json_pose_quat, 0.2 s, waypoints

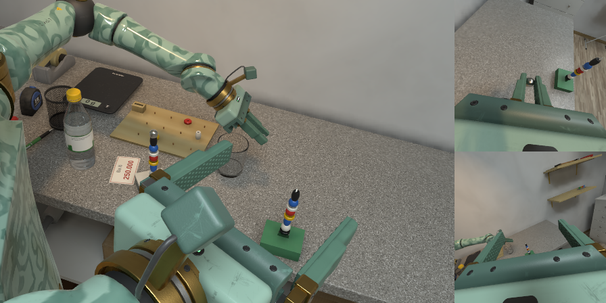R 373 -215 1447, 80 60 -7, 60 -80 -3, 110. L 591 315 1065, 70 -34 -63, -43 -90 0, 17. Base. Camera 247 -444 1699, 25 72 -64, 96 -24 11
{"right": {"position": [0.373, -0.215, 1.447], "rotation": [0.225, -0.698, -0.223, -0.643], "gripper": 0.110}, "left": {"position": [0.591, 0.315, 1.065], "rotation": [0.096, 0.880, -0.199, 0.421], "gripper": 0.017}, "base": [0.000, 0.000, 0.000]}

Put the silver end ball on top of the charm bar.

{"right": {"position": [0.373, -0.216, 1.447], "rotation": [0.226, -0.697, -0.223, -0.643]}, "left": {"position": [0.584, 0.270, 1.077], "rotation": [0.094, 0.881, -0.193, 0.422], "gripper": 0.010}}
